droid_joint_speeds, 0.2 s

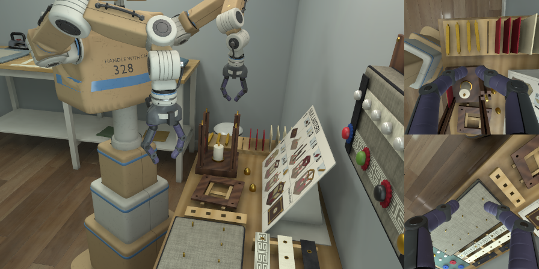R joints 120 13 -131 72 -67 38 73, 480 -237 251, -1 0 -100, 29 96 0, 36, tips 0 -26 146, 0 26 146. L joints 131 25 -130 116 -68 30 21, 330 282 243, -12 17 -98, 86 51 -2, 10, tips 0 14 146, 0 -13 146. Torso joints 598. Base. Camera 1013 -745 668, -57 70 -43, 77 64 3

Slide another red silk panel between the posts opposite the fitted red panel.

[0.00, 0.00, 0.00, 0.01, 0.00, -0.01, 0.00, 0.72, 0.000, 0.000, 0.000, 0.000, 0.000, 0.000, -0.38, 0.51, -0.35, -0.30, -0.12, -0.55, -0.81, 0.92, 0.000, 0.000, 0.000, 0.000, 0.000, 0.000, 0.001, 0.000, 0.000, 0.00]
